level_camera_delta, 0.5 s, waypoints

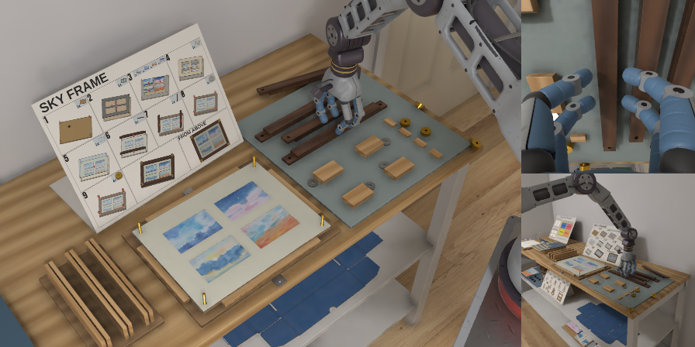R 187 1072 1224, -1 100 0, -64 0 77, 33, tips 18 -25 146, 18 24 146, -18 24 146, -18 -24 146. Base. Camera 1919, 0 72 70, 100 0 0

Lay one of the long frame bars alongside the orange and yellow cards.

R500524501500500500501i500499500m500500500r500500500 B500500500
